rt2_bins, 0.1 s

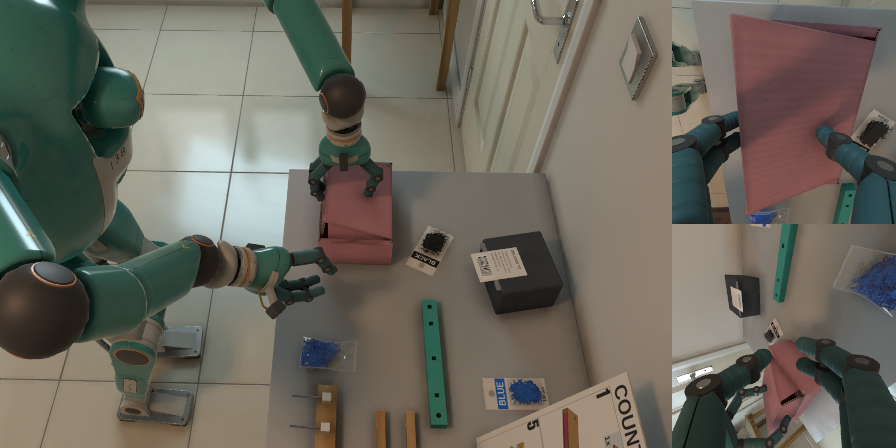R 498 -216 141, 73 30 -62, -57 -23 -79, 23, tips 0 -21 145, 12 20 147, -12 20 146. L 535 2 101, 3 0 -100, 100 -2 3, 71, tips 0 41 145, 12 -47 146, -12 -47 147. Base. Camera 543 -802 1073, -2 60 -80, 100 3 0

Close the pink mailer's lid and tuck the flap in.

0 128 128 128 128 128 128 208 128 128 128 128 128 128 128 128 128 128 128 128 128 128 128 119 128 128 128 128 128 128 128 128 128 128 128 128
